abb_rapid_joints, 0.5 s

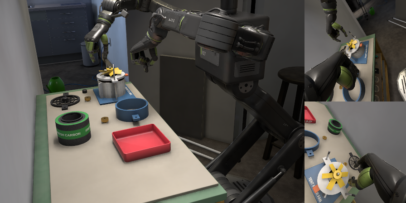R joints 122 51 -110 104 96 -56 25, 514 -178 171, -1 1 -100, 87 49 0, 27, tips 15 18 125, 15 76 126, 6 44 74, -10 40 66, -22 39 59. L joints 110 38 -92 126 87 -58 39, 368 10 151, 0 -1 -100, -57 82 -1, 0, tips 21 -44 80, 18 -46 124, 6 -44 74, -10 -40 66, -22 -39 60. Torso joints 334. Base. Camera 672 1103 486, -26 -89 -38, -95 30 -4
T_ROB_R: MoveAbsJ [121.8,51.0,-110.2,104.1,95.9,-56.2,25.1], vmax, fine, tool0;
T_ROB_R: g_MoveTo 27.0;
T_ROB_R: Set_thumb [15.2,17.8,124.7];
T_ROB_R: Set_index [15.3,75.7,125.7];
T_ROB_R: Set_middle [6.0,43.8,74.5];
T_ROB_R: Set_ring [-10.0,40.3,66.4];
T_ROB_R: Set_little [-21.6,39.3,59.1];
T_ROB_L: MoveAbsJ [110.3,38.1,-91.8,125.8,86.8,-58.1,39.1], vmax, fine, tool0;
T_ROB_L: g_MoveTo 0.0;
T_ROB_L: Set_thumb [21.4,-44.1,80.2];
T_ROB_L: Set_index [17.5,-45.8,123.8];
T_ROB_L: Set_middle [5.8,-43.7,74.5];
T_ROB_L: Set_ring [-10.3,-40.4,66.2];
T_ROB_L: Set_little [-22.0,-38.9,60.1];
Set_torso [333.6];
Set_base [0.0,0.0,0.0];

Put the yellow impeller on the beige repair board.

T_ROB_R: MoveAbsJ [125.3,48.4,-113.0,116.1,82.6,-60.5,55.6], vmax, fine, tool0;
T_ROB_R: g_MoveTo 28.4;
T_ROB_R: Set_thumb [15.2,16.7,124.9];
T_ROB_R: Set_index [15.2,76.4,125.8];
T_ROB_R: Set_middle [5.7,44.0,74.3];
T_ROB_R: Set_ring [-10.0,40.3,66.7];
T_ROB_R: Set_little [-21.2,39.5,58.8];
T_ROB_L: MoveAbsJ [110.3,38.0,-91.8,125.8,86.7,-58.0,39.1], vmax, fine, tool0;
T_ROB_L: Set_thumb [21.5,-44.6,80.7];
T_ROB_L: Set_index [17.2,-47.2,124.4];
T_ROB_L: Set_middle [5.8,-43.7,74.4];
T_ROB_L: Set_ring [-10.2,-40.4,66.1];
T_ROB_L: Set_little [-21.9,-38.9,60.1];
